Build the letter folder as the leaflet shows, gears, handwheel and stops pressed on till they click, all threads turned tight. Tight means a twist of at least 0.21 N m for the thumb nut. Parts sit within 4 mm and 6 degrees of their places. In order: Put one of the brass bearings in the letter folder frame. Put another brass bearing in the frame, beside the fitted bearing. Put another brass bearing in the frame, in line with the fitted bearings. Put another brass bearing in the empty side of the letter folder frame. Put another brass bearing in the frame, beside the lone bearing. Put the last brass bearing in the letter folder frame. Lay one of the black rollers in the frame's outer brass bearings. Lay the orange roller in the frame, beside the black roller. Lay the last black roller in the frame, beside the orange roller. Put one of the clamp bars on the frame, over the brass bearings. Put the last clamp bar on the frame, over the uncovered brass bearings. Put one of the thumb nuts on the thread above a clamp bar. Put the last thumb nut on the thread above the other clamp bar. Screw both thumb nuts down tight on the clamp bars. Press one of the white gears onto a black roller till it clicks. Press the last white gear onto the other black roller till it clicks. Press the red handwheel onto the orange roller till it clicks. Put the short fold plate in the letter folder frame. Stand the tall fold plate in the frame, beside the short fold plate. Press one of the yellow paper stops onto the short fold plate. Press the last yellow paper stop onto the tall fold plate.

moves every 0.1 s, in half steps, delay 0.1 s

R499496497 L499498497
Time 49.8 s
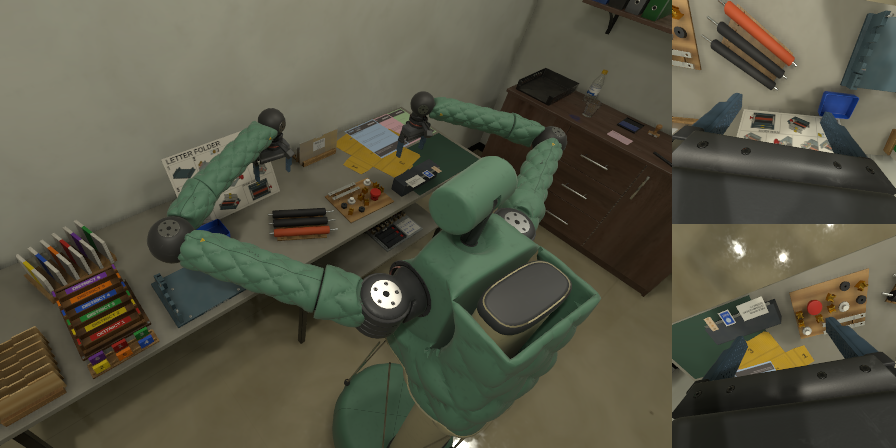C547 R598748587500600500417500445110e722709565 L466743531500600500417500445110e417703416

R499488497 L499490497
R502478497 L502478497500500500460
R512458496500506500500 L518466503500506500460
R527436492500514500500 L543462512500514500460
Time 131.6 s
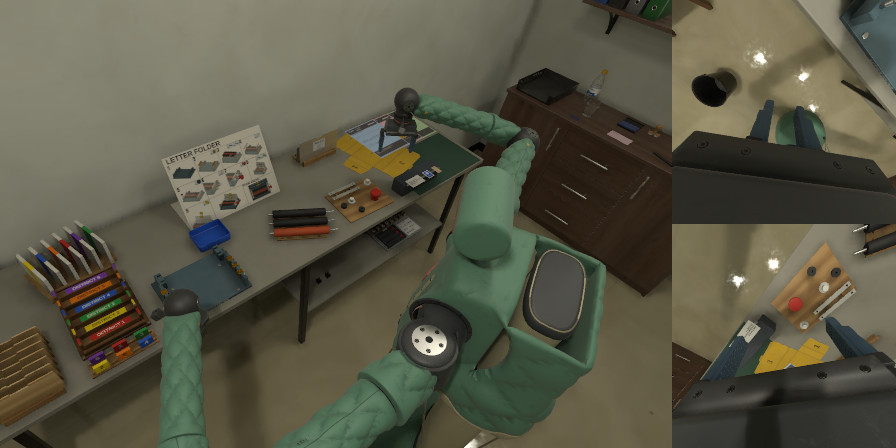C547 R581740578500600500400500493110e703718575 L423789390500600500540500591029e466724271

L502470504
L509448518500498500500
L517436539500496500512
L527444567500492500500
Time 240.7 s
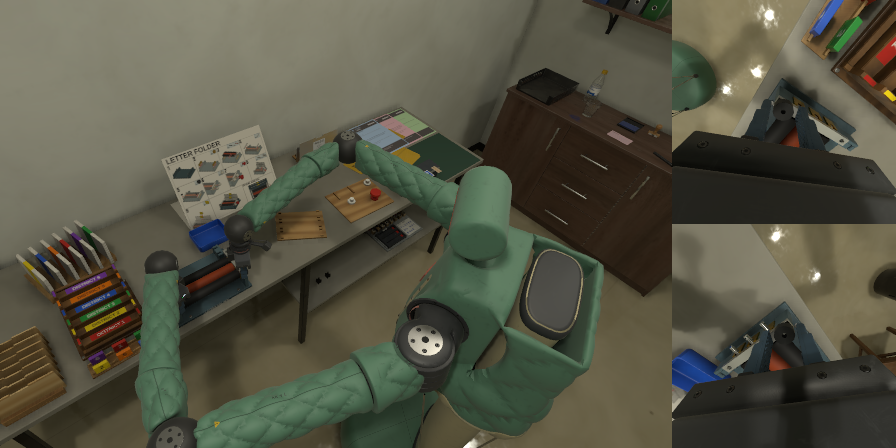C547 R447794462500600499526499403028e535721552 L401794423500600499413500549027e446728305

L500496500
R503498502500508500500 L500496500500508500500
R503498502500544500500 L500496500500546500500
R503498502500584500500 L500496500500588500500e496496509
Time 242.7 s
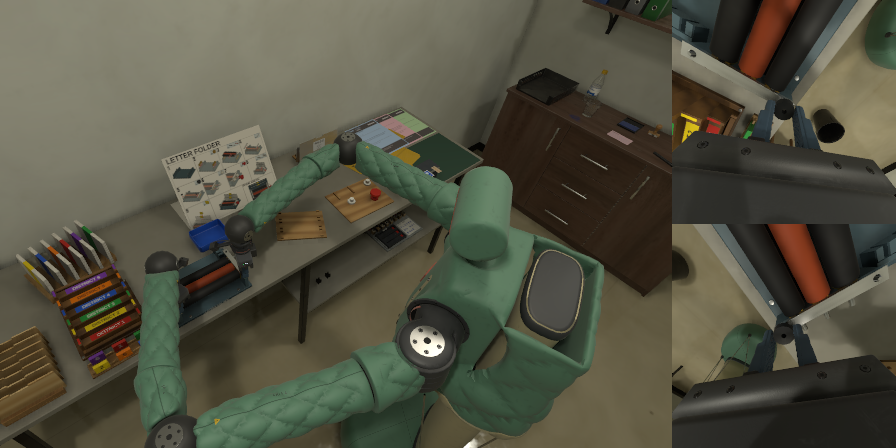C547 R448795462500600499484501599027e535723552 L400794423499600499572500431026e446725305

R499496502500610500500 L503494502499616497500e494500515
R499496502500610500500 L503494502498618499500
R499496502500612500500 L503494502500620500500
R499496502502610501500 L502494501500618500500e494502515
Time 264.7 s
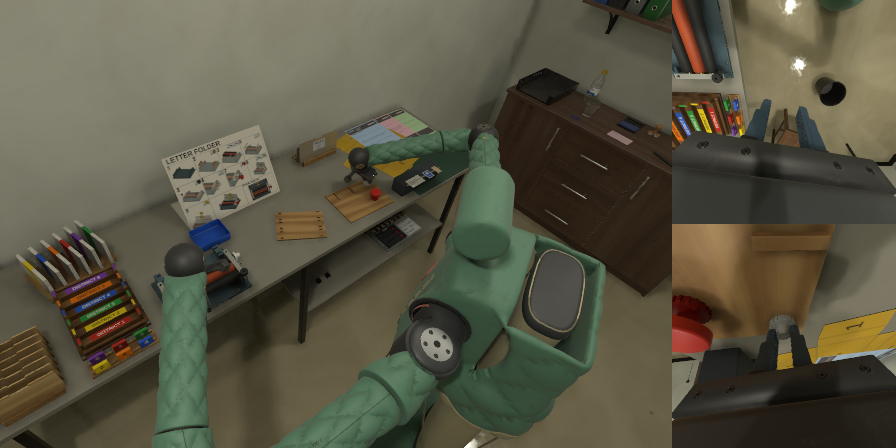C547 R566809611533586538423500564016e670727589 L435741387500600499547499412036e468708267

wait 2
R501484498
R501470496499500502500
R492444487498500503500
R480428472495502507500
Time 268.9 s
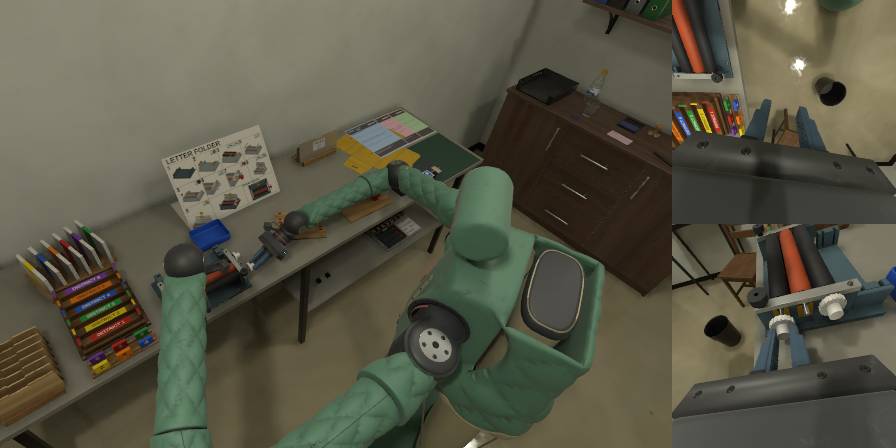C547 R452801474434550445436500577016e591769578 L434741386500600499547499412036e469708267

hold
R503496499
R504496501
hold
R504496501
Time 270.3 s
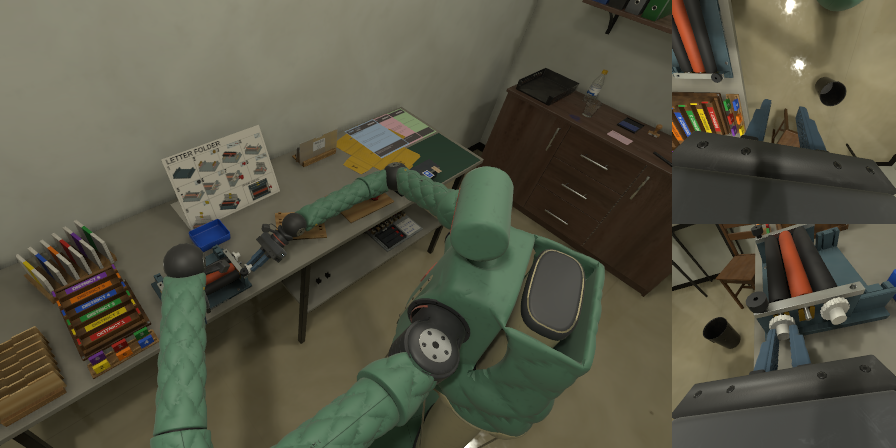C547 R450802472433550445437500577016e589771576 L434741387501600499547499412036e468708267

hold
R498498496
R491496492
R486496485
R484496484
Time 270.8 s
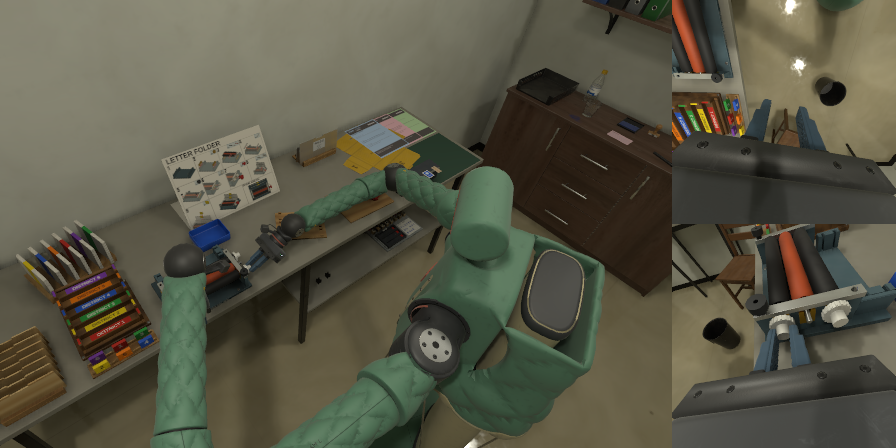C547 R448802470433550445437500577016e587772575 L434741387500600499547499412036e468708267

R484498484
R482498480
hold
hold
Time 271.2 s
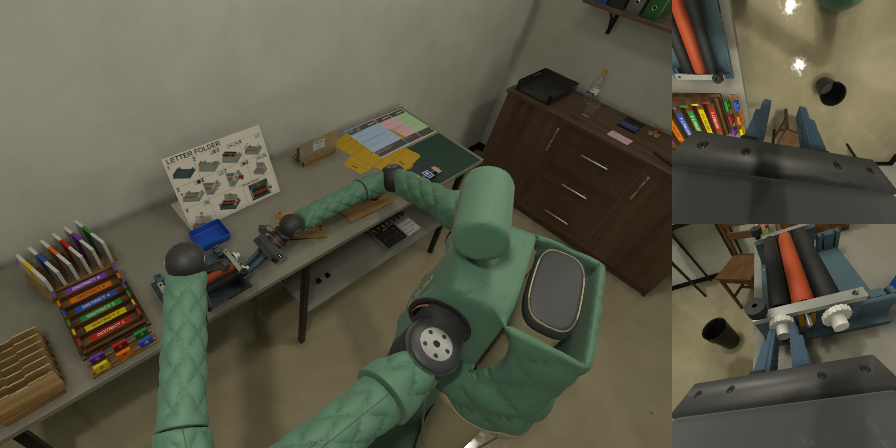C547 R448802471433551446437500578016e586772574 L435741387500600499546499411036e468708268

hold
R486496485
R491496489
R497496493e494498498
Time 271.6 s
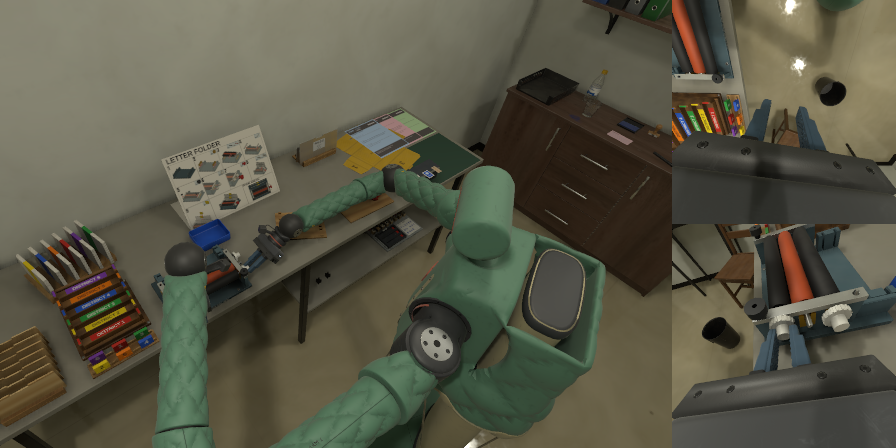C547 R448802471433551446437500577016e586772575 L435741387500600499547499412036e468708267

R504496498
R509496501
R512496504
hold
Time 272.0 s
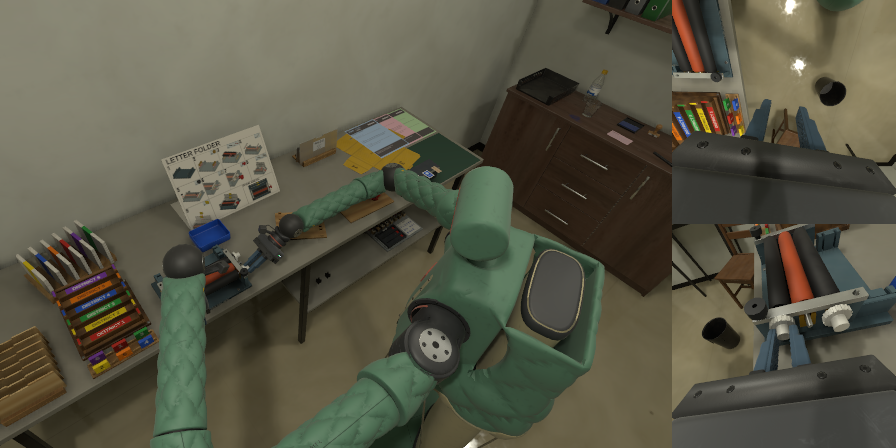C547 R448802470433550446437500578016e587771575 L434742386501600499547499412036e469708267

hold
hold
hold
R504496501500500500510
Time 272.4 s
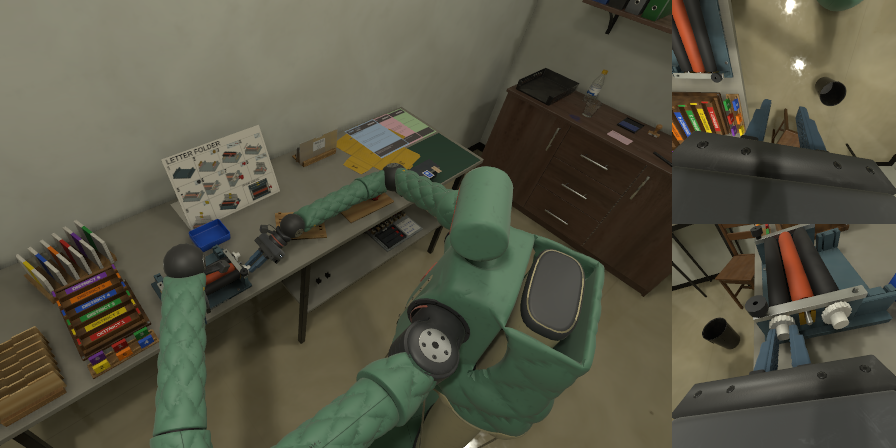C547 R449802471433550445437500578016e588771575 L434741386500600499547499412036e468708267

hold
hold
hold
R505496503
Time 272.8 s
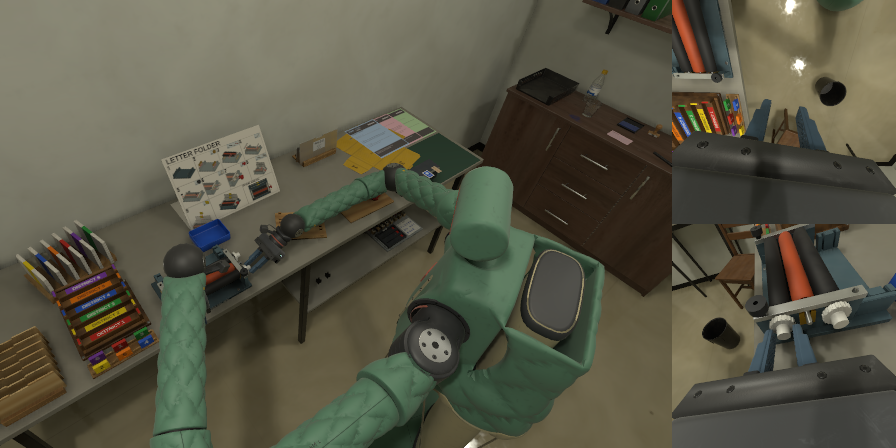C547 R449801471433550446437500578026e588771576 L434741387500600499547499412036e468708267

R507486505
R510470507
R513442509
R520420514498502496534e502456518
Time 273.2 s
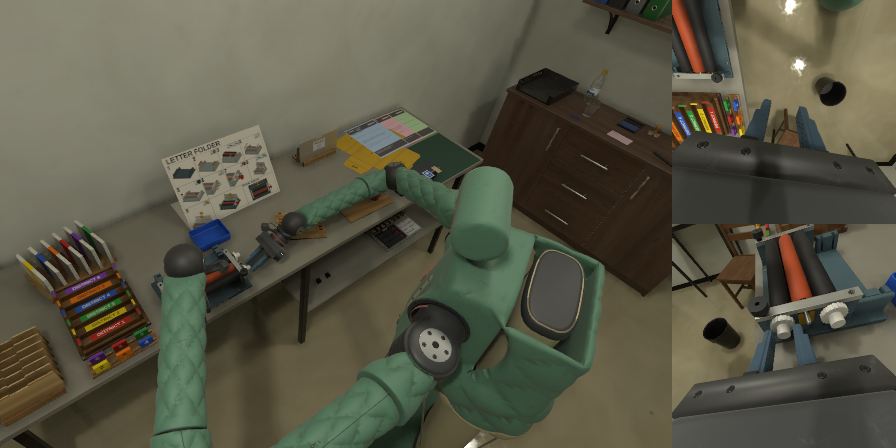C547 R450798472433550446437500578026e590769577 L434741387501600499547499412036e469708267

R542416534491506484500e521442529
R564426559484512470500e547438537
R585452578481516460500e572446540
R593474586479518456500e583452535
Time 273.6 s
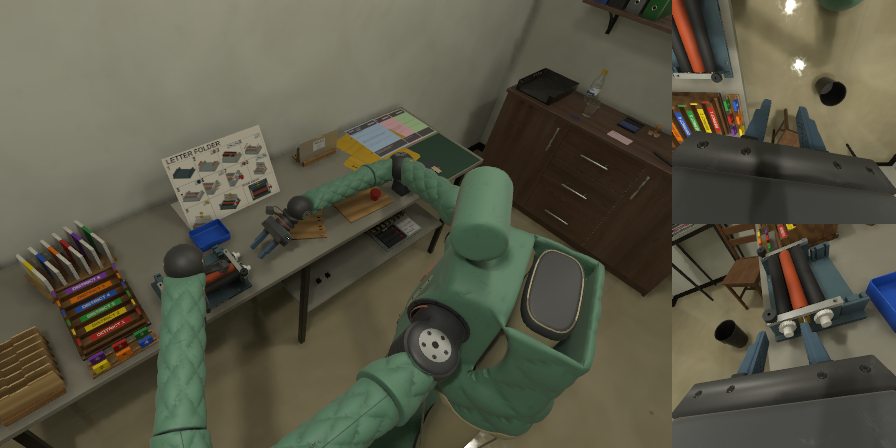C547 R462782483438557446445517581060e600756585 L434741387500600499547499411036e468708267

R598494590479520456500e593462530
R598500590480522455500e594462526
R597502589481522453500
R597502589483522454500
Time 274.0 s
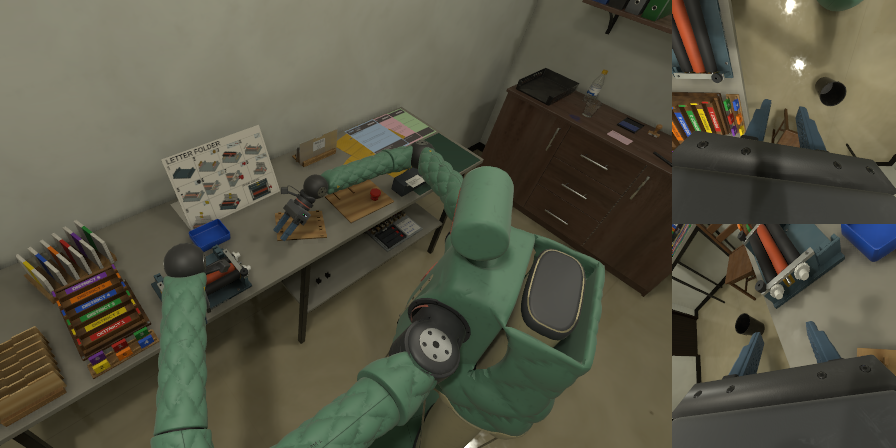C547 R479781498448566446464540584060e620748591 L435741387500600499547499412036e469708267

R599502593484524453500
R601502594486526454500
R599502593487526455500
R600502591489528453500e579462501
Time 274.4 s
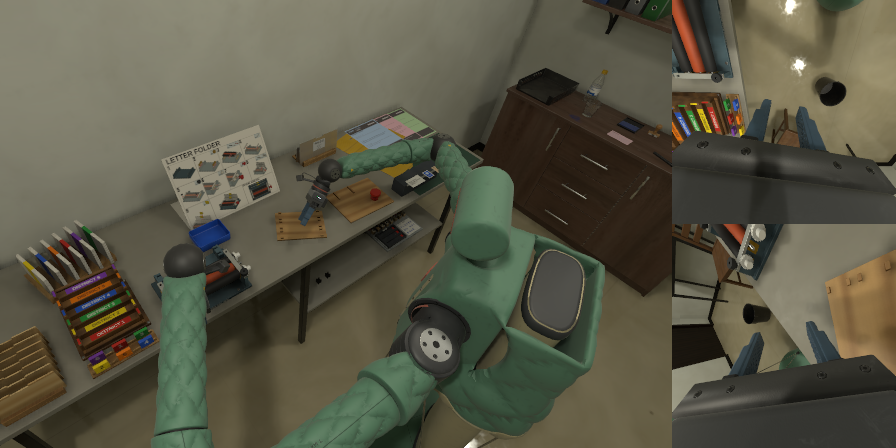C547 R499782517461574446495557582060e641740592 L434741387500600499547499412036e469708267

R598502590490528454500e576460499
R599502593493528454500
R599502593493530454500
R598500590495530455500
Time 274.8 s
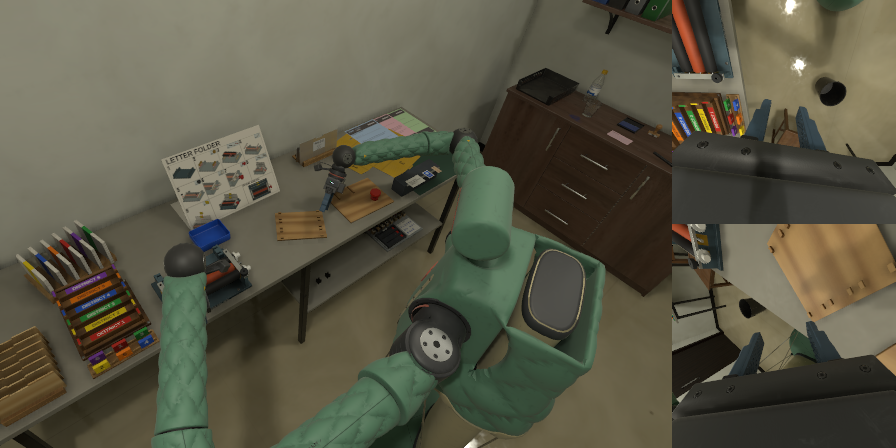C547 R521782538477582447534558574060e658732591 L435741387500600499547499412036e469708267

R600500591496530453500
R598500590497530454500
R599500593500532454500
R599500593502532455500
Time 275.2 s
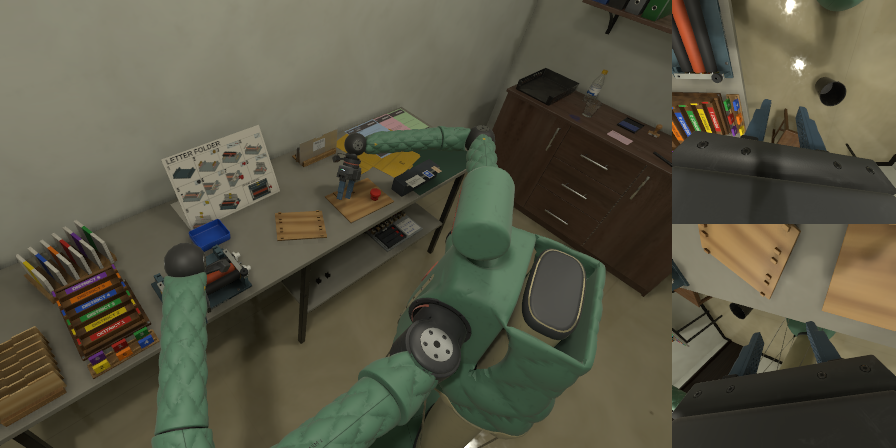C547 R539782554490585448562546564060e672727588 L435741387500600499547499412036e468708267

R600500591503532453500
R598504590505532455500
R597516589508530457500
R593530584508530460500
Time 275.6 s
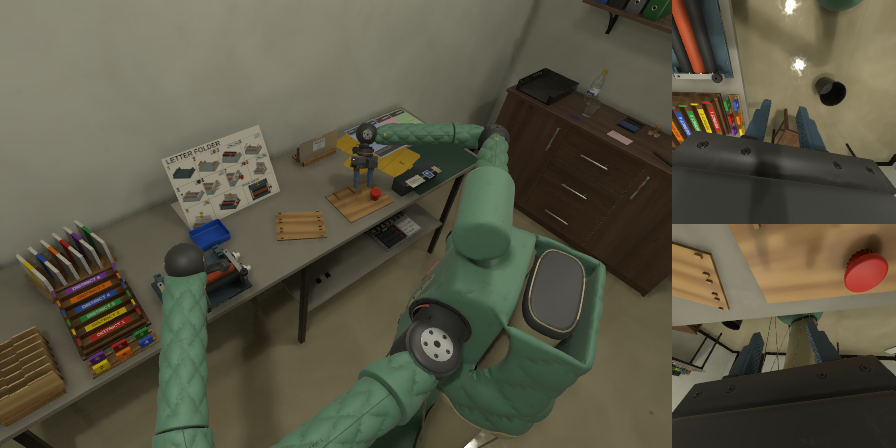C547 R559783573505587451585522547060e682724585 L435741387500600499547499412036e468708267

R573550567507524466500
R552564548504516476500
R526558523504508488500
R512538508
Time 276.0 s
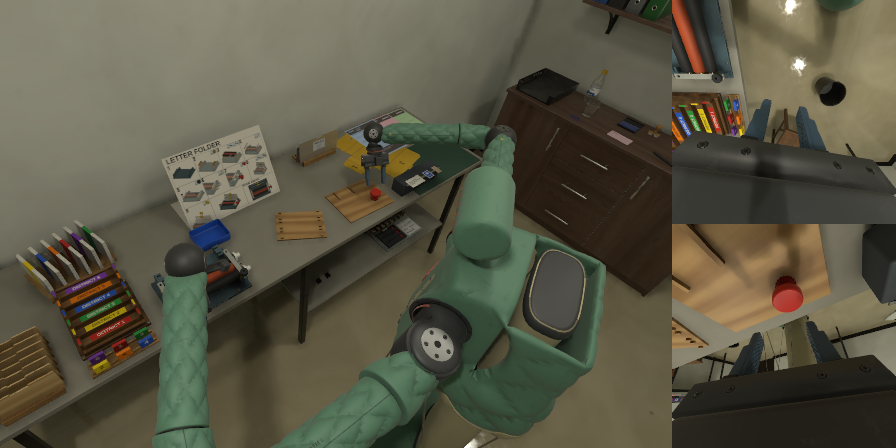C547 R572795586516586452594501533060e685724584 L435741387500600499547499412036e468708268

R503518499
hold
hold
hold
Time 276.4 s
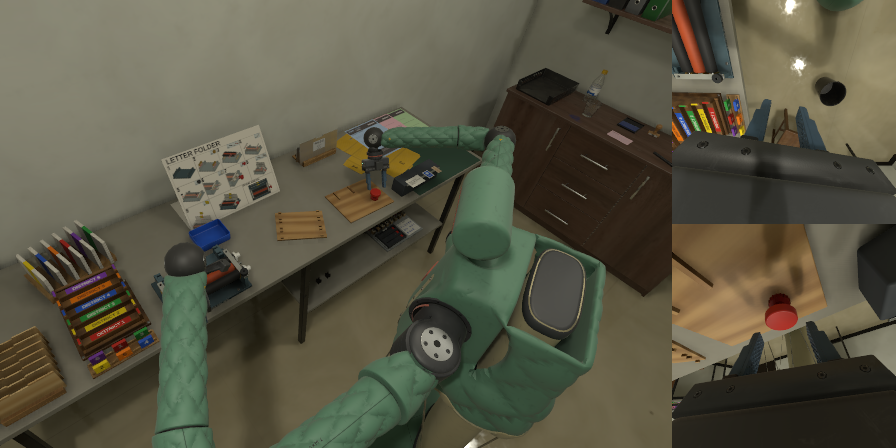C547 R573798586516587453594500533060e685724584 L435741387500600499547499412036e468708267

hold
hold
R499498497
R498498496
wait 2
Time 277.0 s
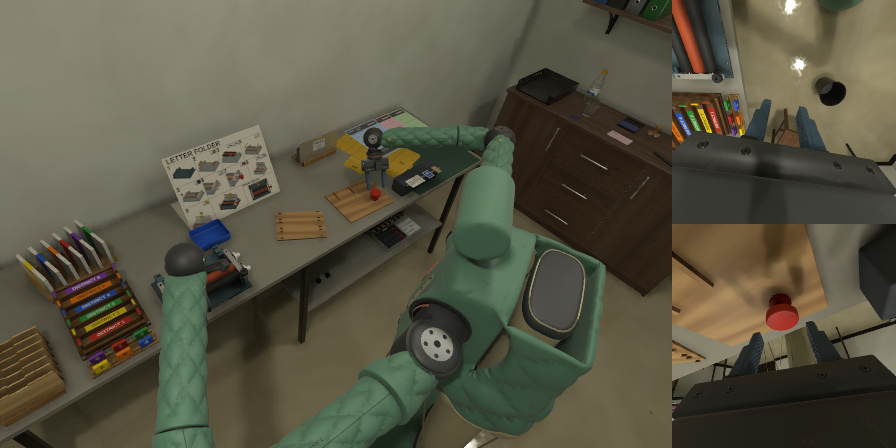C547 R572798586516587453594500533060e684725584 L435741387500600499547499412036e468708267

R501496498
hold
R501500498
R502506497501500498500
R503516495
R503528495
R502530497500498500500
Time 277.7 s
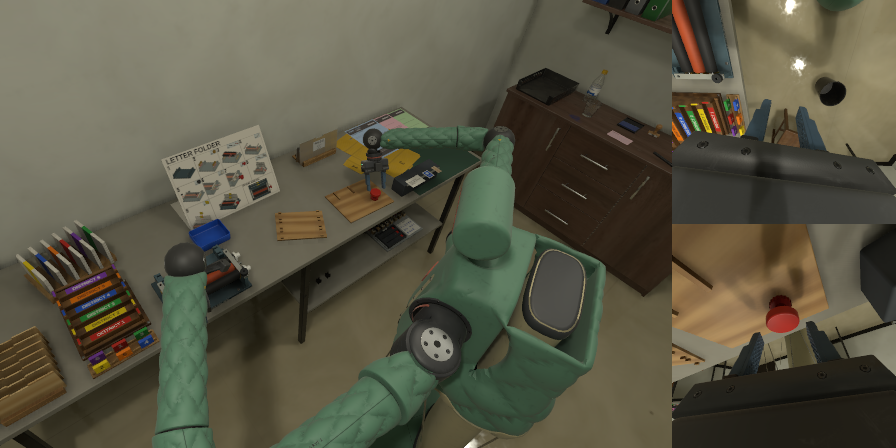C547 R573801585517587453594499533060e684725584 L435741387500600499547499412036e468708267

R501524498
R501510498
R501502498
hold
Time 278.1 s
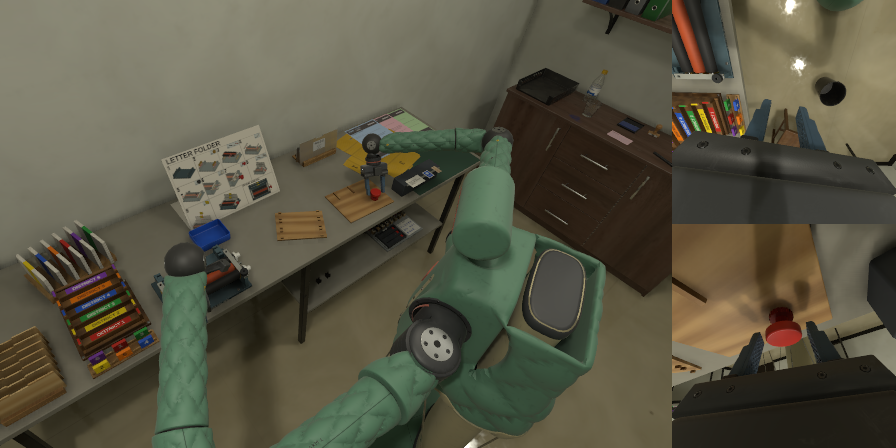C547 R573805585517587453594500534060e683726585 L435741387500600499547499412036e468708267

R499496497500500500460
R499496497500500500460
R501498498500500500460
R501498498500500500490
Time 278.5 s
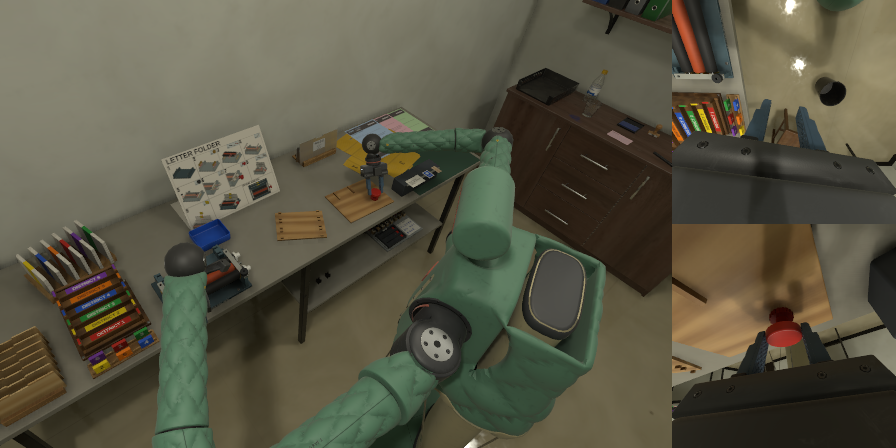C547 R572805585517586453594500534046e683726585 L435741387500600499547499412036e468708267

R501498498500500500490
R501498498500500500490
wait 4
R502484497
R499468494
R487442486500496507500e495490504
R470426472498490513500e489490505
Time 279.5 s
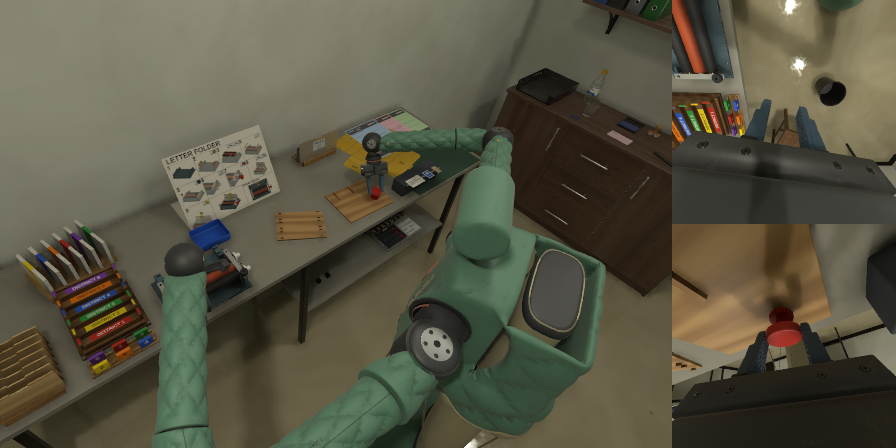C547 R572801585517586453594500534046e684725584 L435741387500600499547499412036e468708267

R444428451495482525500e476494510
R420446430491474535500e461506514
R403468419493468541500
R399486413494466544500
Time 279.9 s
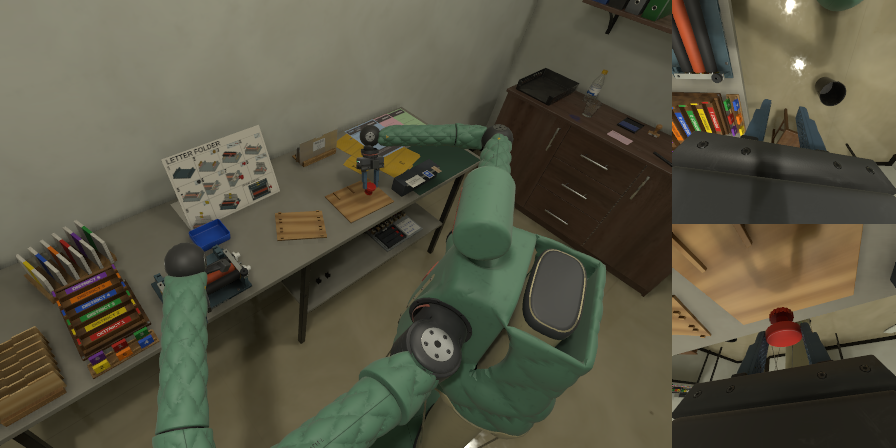C547 R556789572505587451583523550046e678725586 L435741387500600499547499412036e468708267

R401496415495468545500
R398498412497468547500
R399496411499466548500
R399496413500468546500
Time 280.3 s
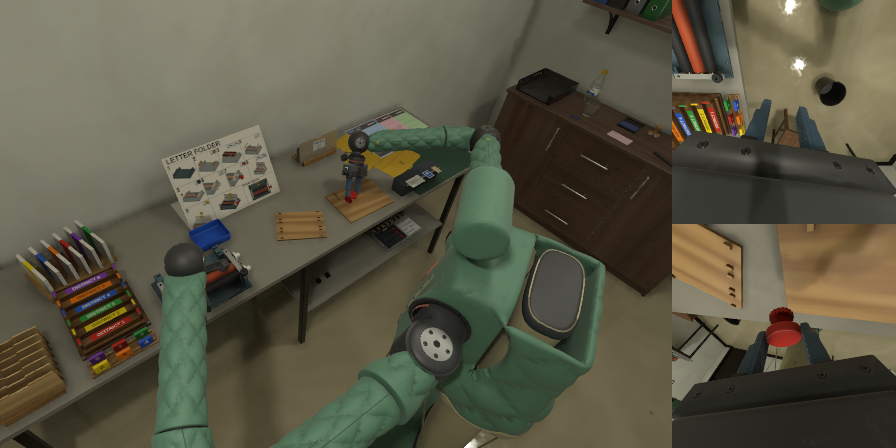C547 R538788557492586449562545565046e667730590 L435741387500600499547499412036e468708267

R399496413501468547500
R399498413503468548500e419530512
R399498413506470548500
R398496412508470549500
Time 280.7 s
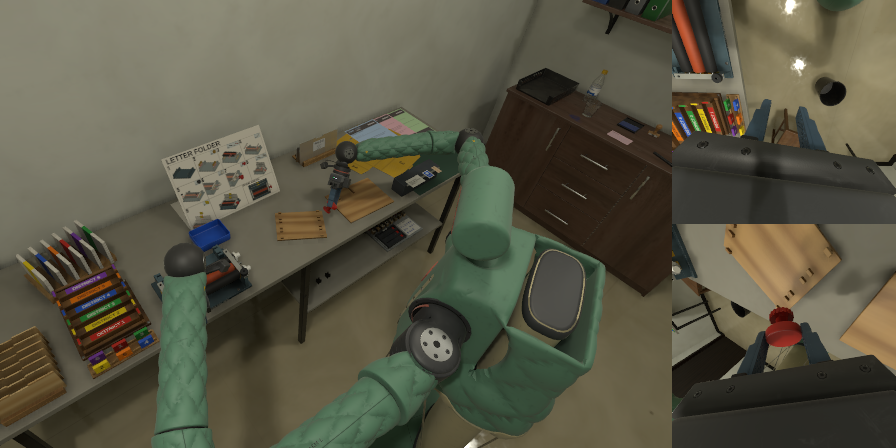C547 R517788539476581446527559576046e652736592 L435741387500600499547499412036e468708267

R399496413510470548500
R400496416510472548500
R397494414512472550500
R400496416513474548500e404544492
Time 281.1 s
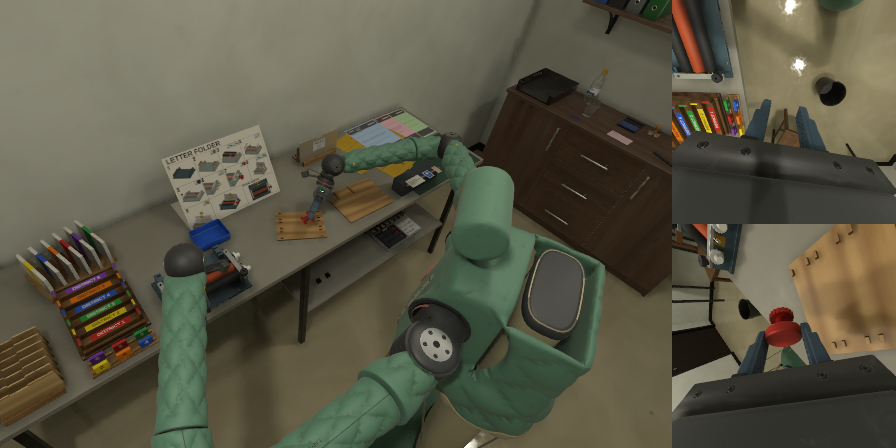C547 R496787522462574445491556582046e634744592 L434741387500600499547499412036e468708267

R399496413516474550500e400544487
R401496415516476550500e399544481
R401496415519476550500
R400498416519478550500
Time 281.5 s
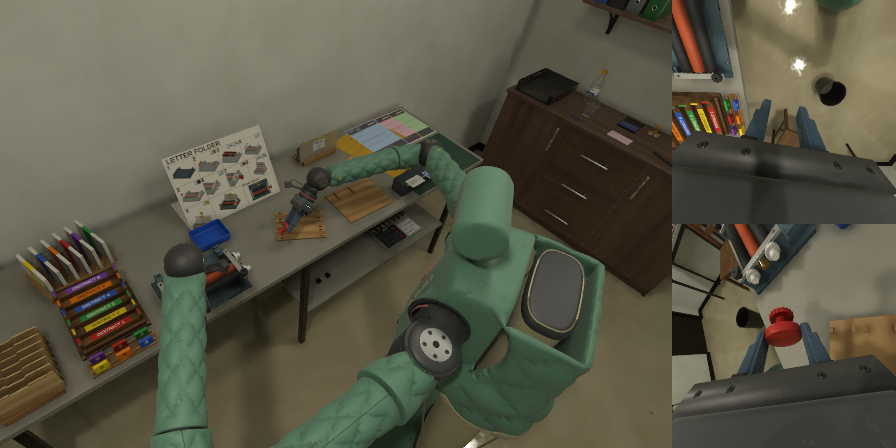C547 R475787504448565445459538583046e615752589 L434741387500600499547499412036e469708267

R401508417520480548500
R408524422520482545500e405552461
R425546436518486537500
R449562458513490526500
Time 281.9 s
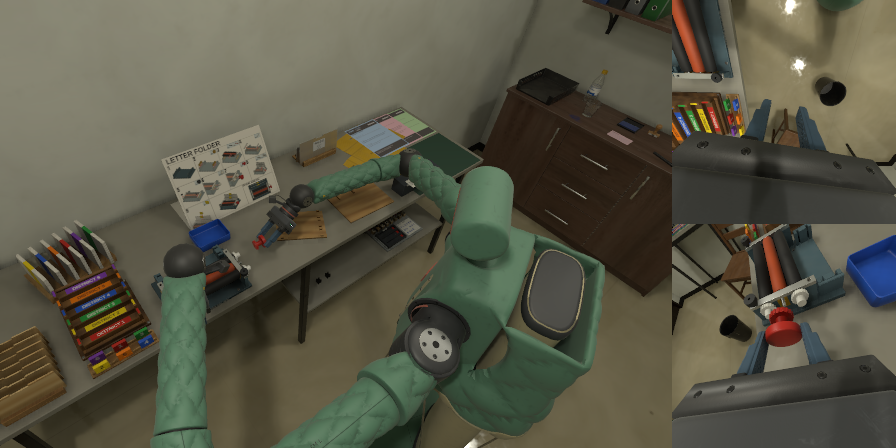C547 R453791486436554445438507578046e597762582 L434741386501600499547499412036e469708267

R476558479506496516500
R493540493
R500520500501500503500
hold
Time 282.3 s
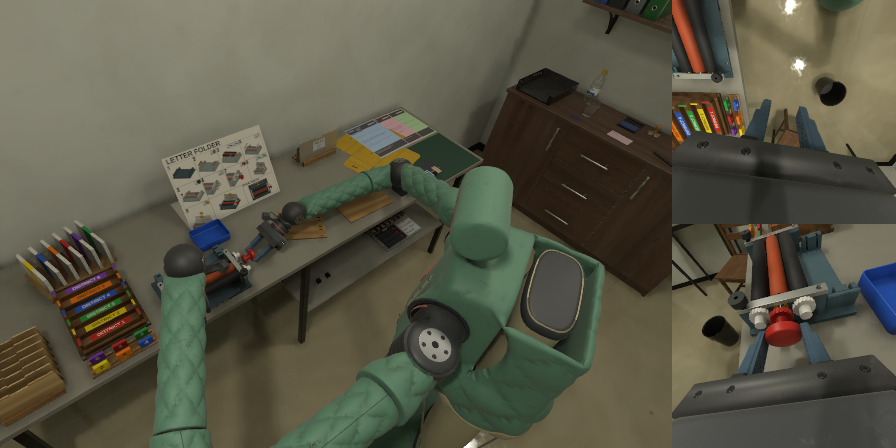C547 R450800483433550445436500577046e594768579 L434741387500600499547499411036e469708267

hold
hold
hold
hold
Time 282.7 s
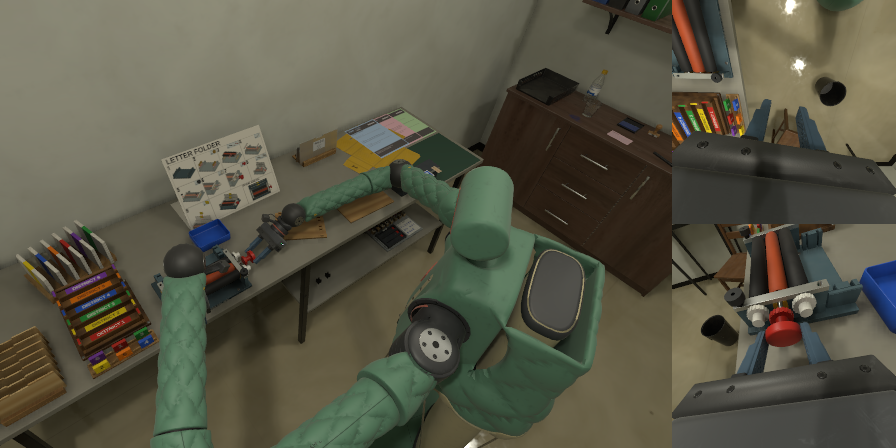C547 R449801483434550445436500577046e594768579 L434741386501600499547499412036e469708267

R506496502
R508496503
hold
hold
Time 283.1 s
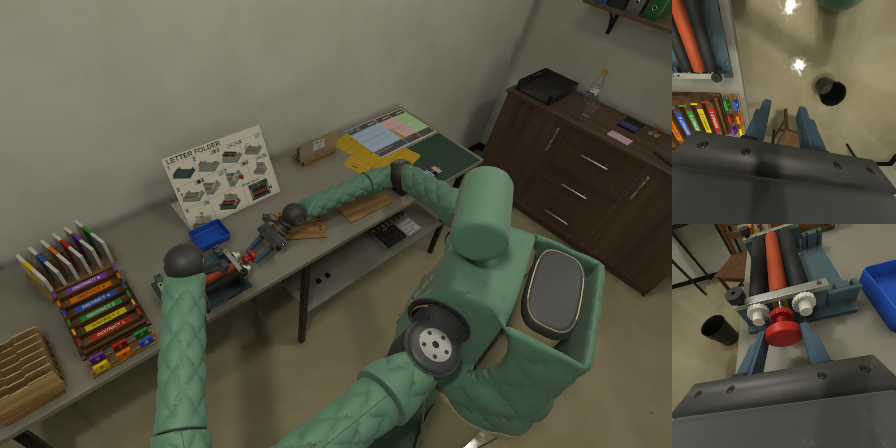C547 R450801483434550445436500577046e595768579 L434741387500600499547499412036e469708267

hold
R499500497
R496502495500502500500
R491500492
R490498490
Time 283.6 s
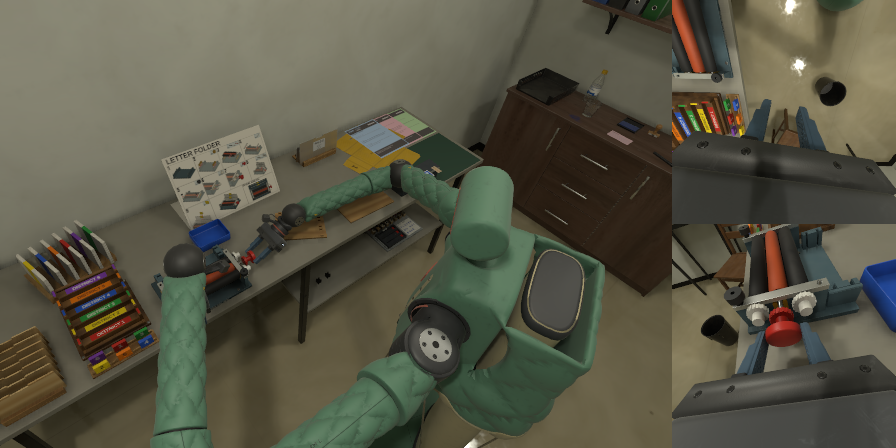C547 R449801483433551445437500577046e594769578 L434741386501600499547499412036e469708267

R490496490
R494496491
hold
hold
